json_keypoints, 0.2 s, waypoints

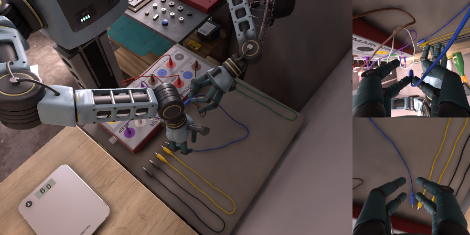R 557 -98 56, 20 7 -98, 32 -95 0, 19, tips 19 -18 131, 19 17 131, -19 17 131, -19 -17 131. L 504 11 120, -30 -81 -50, 89 -42 15, 44, tips 19 30 131, 19 -30 131, -19 -8 126, -19 9 126. Base. Camera 745 -328 751, -34 35 -87, 77 64 -4
{"right": {"points": [533.3, -105.9, 173.6, 550.8, -79.2, 56.3, 563.2, -116.1, 56.2], "thumb": [18.6, -17.6, 130.7], "index": [18.6, 17.5, 131.0], "middle": [-18.6, 16.6, 131.2], "ring": [-18.6, -17.0, 131.2]}, "left": {"points": [540.0, 108.6, 179.5, 533.0, -2.6, 124.5, 475.7, 24.3, 114.8], "thumb": [18.7, 30.3, 130.8], "index": [18.6, -30.0, 131.2], "middle": [-18.6, -8.2, 125.5], "ring": [-18.6, 8.6, 125.8]}, "base": [0.0, 0.0, 0.000]}

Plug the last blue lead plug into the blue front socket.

{"right": {"points": [532.9, -106.0, 152.9, 551.0, -80.0, 35.5, 563.2, -116.7, 35.6], "thumb": [18.6, -17.4, 130.7], "index": [18.6, 17.8, 131.1], "middle": [-18.6, 16.9, 131.3], "ring": [-18.6, -16.7, 131.4]}, "left": {"points": [539.8, 108.4, 179.6, 532.7, -2.7, 124.7, 475.6, 24.1, 114.9], "thumb": [18.7, 30.1, 130.8], "index": [18.6, -29.9, 130.8], "middle": [-18.6, 8.5, 115.6], "ring": [-18.6, -8.2, 116.0]}}
